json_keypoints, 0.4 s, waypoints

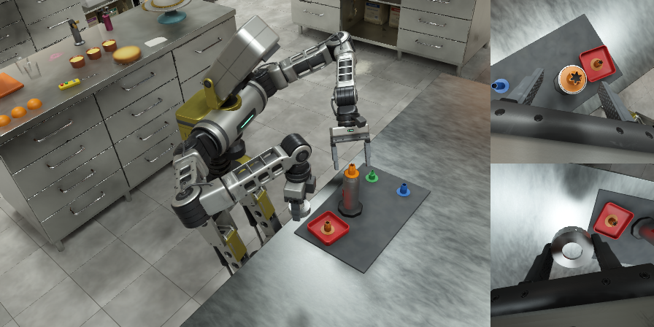R 409 -231 231, 0 0 -100, -21 98 0, 58. L 462 29 198, 30 -46 -84, -83 -55 1, 86. Base. Camera 825 -1008 1157, -45 61 -65, 85 51 -12
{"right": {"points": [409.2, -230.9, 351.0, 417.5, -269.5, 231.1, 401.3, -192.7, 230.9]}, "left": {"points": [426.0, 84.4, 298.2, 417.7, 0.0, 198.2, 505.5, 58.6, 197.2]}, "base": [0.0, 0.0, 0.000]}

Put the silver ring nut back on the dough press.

{"right": {"points": [415.5, -206.5, 353.5, 424.3, -239.8, 233.5, 407.3, -173.4, 233.5]}, "left": {"points": [418.4, 137.9, 284.2, 408.4, 34.7, 204.2, 501.8, 82.7, 199.6]}, "base": [-0.1, 0.0, 0.000]}
